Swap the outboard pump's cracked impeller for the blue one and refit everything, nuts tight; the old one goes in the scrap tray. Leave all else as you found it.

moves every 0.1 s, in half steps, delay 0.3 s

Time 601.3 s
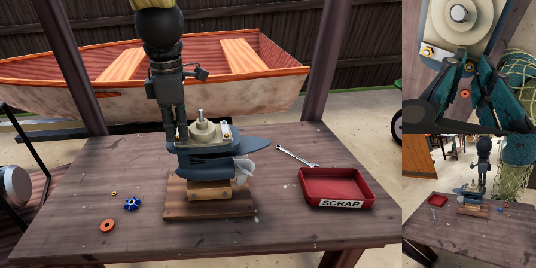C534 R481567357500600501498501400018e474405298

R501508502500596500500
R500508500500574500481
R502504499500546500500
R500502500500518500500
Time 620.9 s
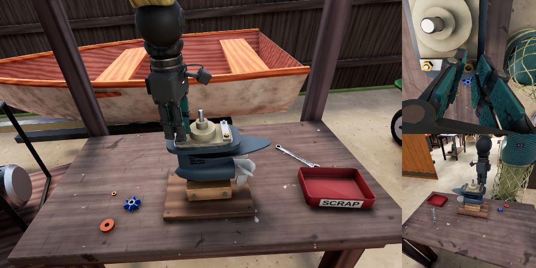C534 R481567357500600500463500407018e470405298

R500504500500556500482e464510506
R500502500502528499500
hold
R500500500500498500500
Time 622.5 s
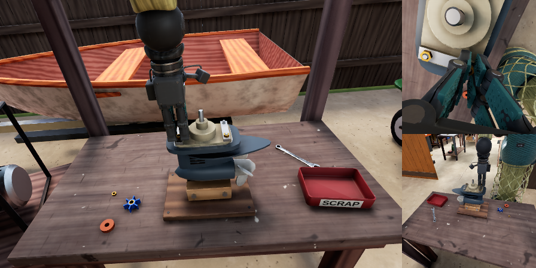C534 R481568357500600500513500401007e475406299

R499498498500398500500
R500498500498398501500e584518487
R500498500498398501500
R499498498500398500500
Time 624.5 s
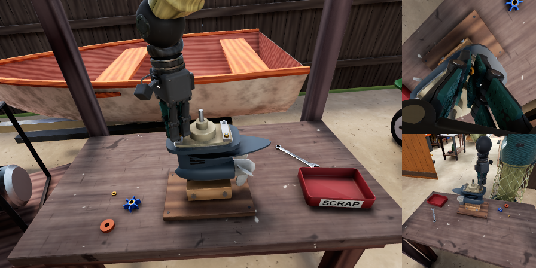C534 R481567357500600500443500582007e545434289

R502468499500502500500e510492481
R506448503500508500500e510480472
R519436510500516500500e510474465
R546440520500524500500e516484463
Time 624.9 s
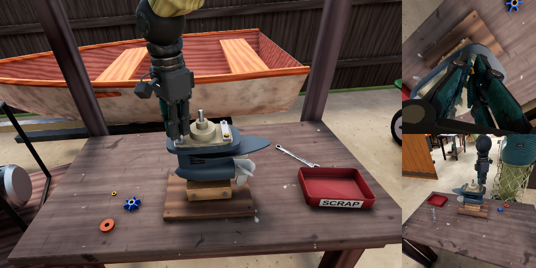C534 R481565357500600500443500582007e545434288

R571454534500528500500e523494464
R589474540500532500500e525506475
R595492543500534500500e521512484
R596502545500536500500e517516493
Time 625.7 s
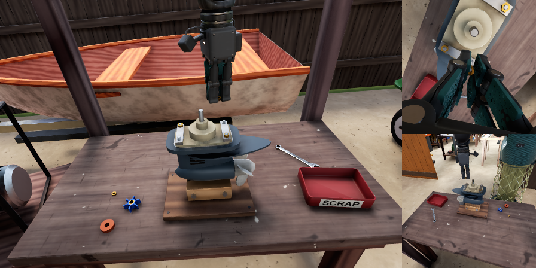C534 R509551370499600500479500598007e554433277

R584544540501542497500
R578556537501544497500e503538530
R571566534502544499500
R567576529502544499500
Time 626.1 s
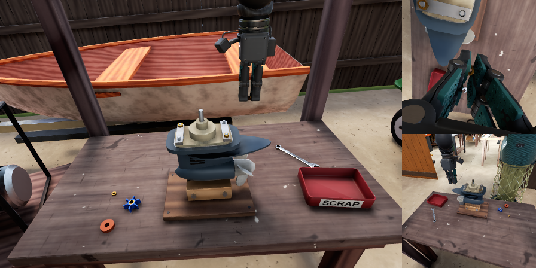C534 R529558380499600500512500599007e556438279

R558584527502544499500
R546590525502542499500
R539594522501542497500e494560542
R532598517501540497500
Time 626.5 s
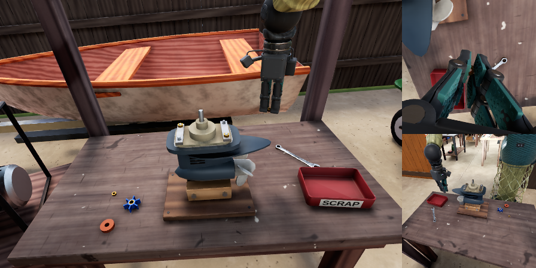C534 R545573387499600500543500590007e556448286

R526602513500538500500
R519604510502536499500
R513604507502534499500
R506604503502530499500
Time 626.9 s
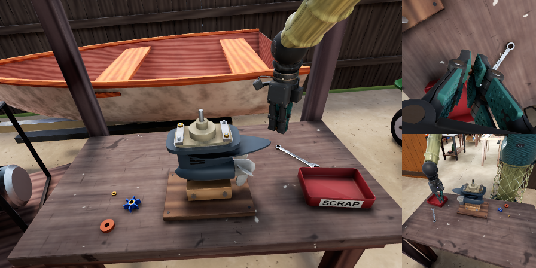C534 R554594391500600500569500572007e555460296

R504598503502526499500e491570530
R499578503502520499500
R497556499500514500500
R496534500
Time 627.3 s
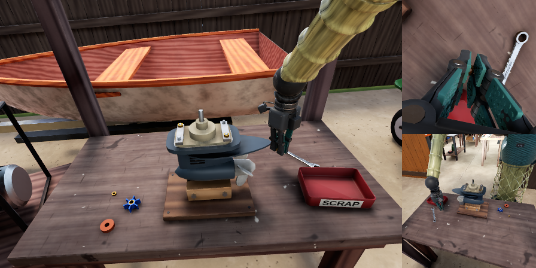C534 R557616393500600500584500554007e551475304

R497520499
R497516499
R499514498
R498508501
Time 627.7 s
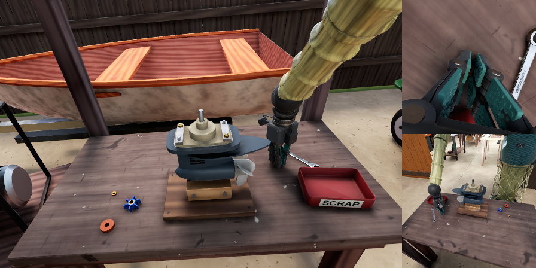C534 R557627393500600500589500546007e550485308

hold
hold
hold
R500500500
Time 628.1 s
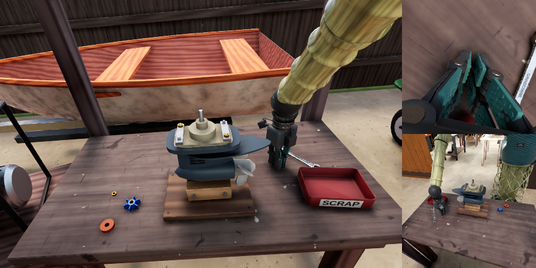C534 R557629393500600500589500546007e549487309

R498498501500500500514
hold
hold
hold
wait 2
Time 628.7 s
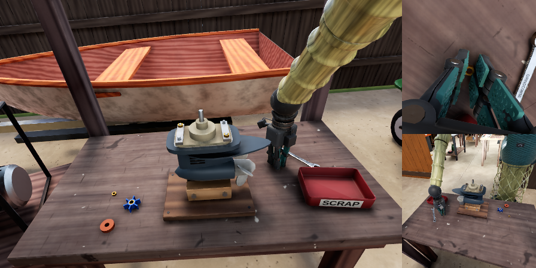C534 R557629394500600500589500546022e549487309

R500482500
R500462500
R497436499502506499500
R496418497500512500510
R493402499500514500500e505430476
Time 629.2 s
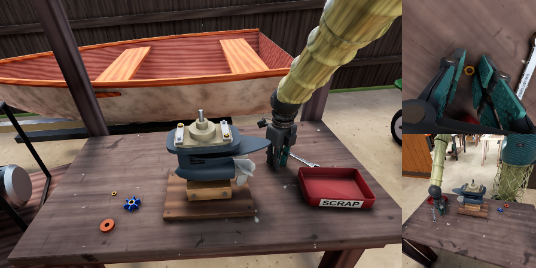C534 R557628393500600500589500546021e549486308

R489398497498516501500
R486396496498520501500
R481396495500520500500
R476396493500522500500
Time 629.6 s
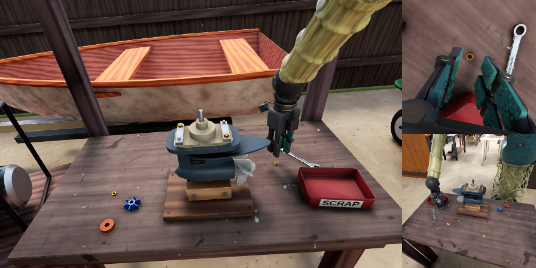C534 R556611393500600501592499540032e550472305

R468398492498524501500e484426475
R463402491498524501500e479426475
R455406489498524501500e473424476
R445410487497524499500e466424480
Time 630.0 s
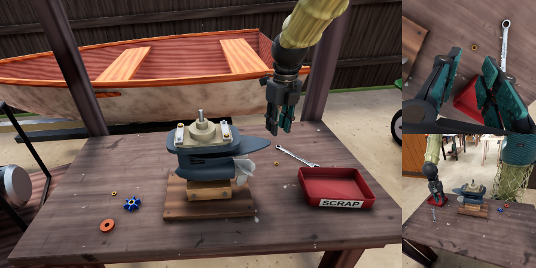C534 R552589392500600501597500526031e548454299

R437416485497526499500
R429426483500526500500
R422436479500526500500
R414444477498526501500
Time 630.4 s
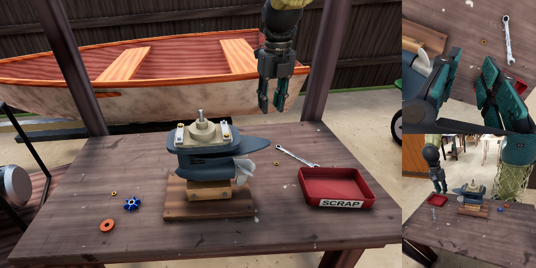C534 R543569389500600501600500507031e543438294

R407454476498524501500e444444490
R404466476498524501500e443450493
R404474476498524501500e437454498
R400482476498524501500e433458503
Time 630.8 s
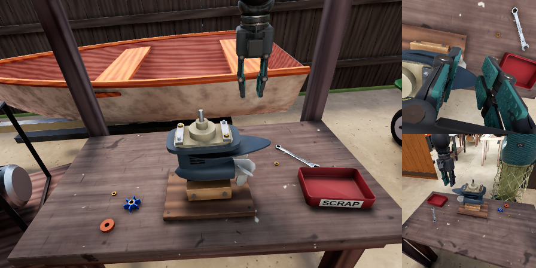C534 R527554384500600501599500487031e531422290

R397492475498522501500
R399504474500520500500
R403518474500518500500
R419538478499516503500
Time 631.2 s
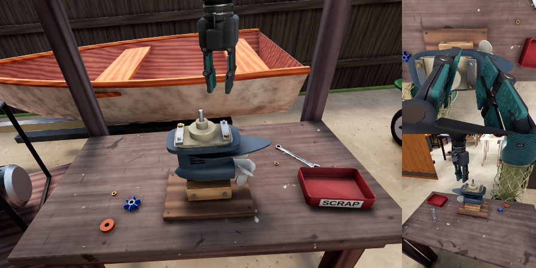C534 R506548379500600501595500469031e517411289

R441556485499514503500
R467556491500512500500
R486544496500506500500e490520526
R495520498
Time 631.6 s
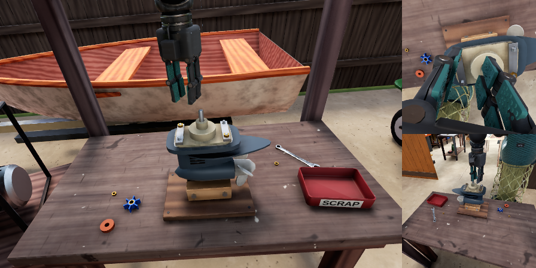C534 R485552373500600501590500456031e501407293

hold
R502500499
R500500500500502500500
hold
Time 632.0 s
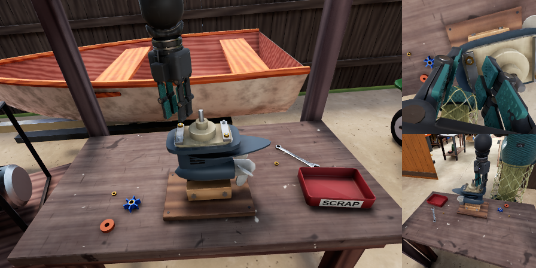C534 R481562372500600500587500452031e497410298

R500500500500500500500
R500500500500498500487
R500502500500500500500
R499506503
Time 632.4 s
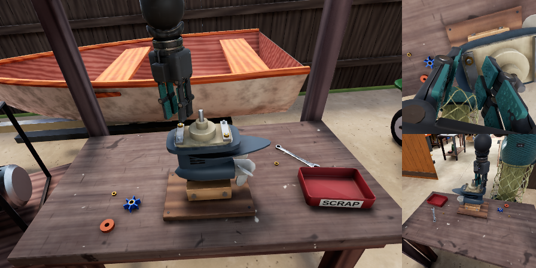C534 R481562372500600500587500451031e497410298

R499518503
R500530500
R500534500
R499530498
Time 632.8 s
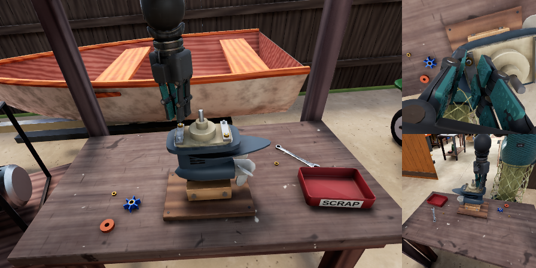C534 R481562372500600500587500451018e497411299

R499516498
hold
hold
hold
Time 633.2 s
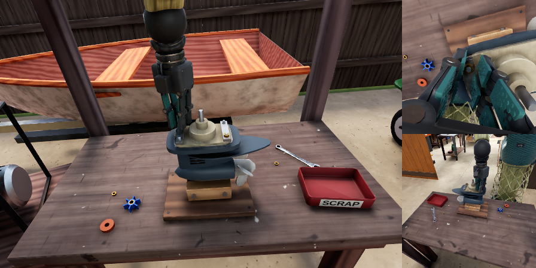C534 R481569372500600500587500451018e496415303

R500502500500500500481
hold
hold
hold
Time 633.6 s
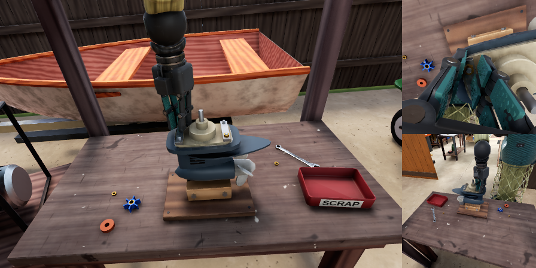C534 R481569372500600500587500451018e496415303

R500500500500496500500
R500500500500478500500
R500500500500454500500
R500500500500428500500
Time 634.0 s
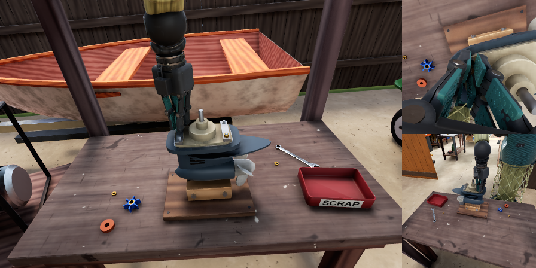C534 R481570372500600500587500451007e496415303

R500500500500408500500e574524489
R500500500500400500500
R500500500501400502500
R500500500499400503500
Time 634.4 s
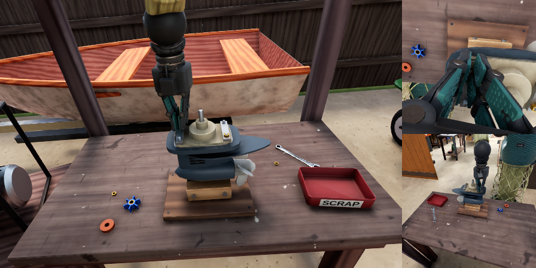C534 R481570372500600500600500490007e502416302

R500500500498400501500e576542488
R500500500500398500500
R500500500501398502500
R500498500501400502500e560542489
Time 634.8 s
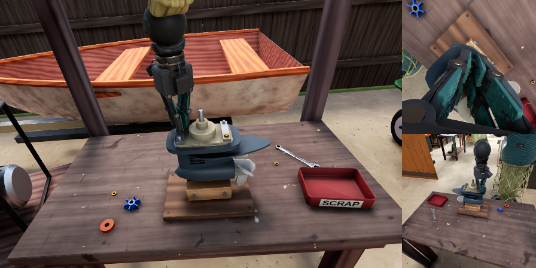C534 R481570372500600500579500562007e518423300

R500498500500400500500
R500498500500400500500e552544491
R500498500500398500500
R500498500501400502500
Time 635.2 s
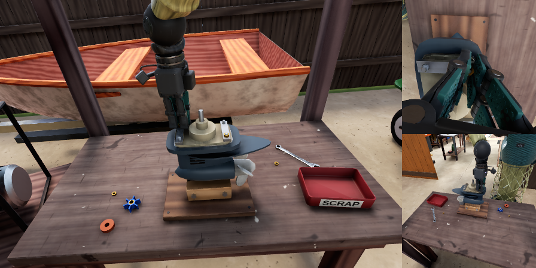C534 R481570372500600500514500599007e532432298

R500498500501400502500
R500498500500400500500e535538492
R500498500500406500500
R500498500500440500500
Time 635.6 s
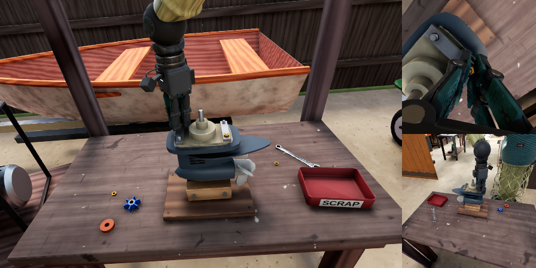C534 R481570372500600501442499581007e541440297

R500498500500478500500
hold
hold
R500498500500502500511
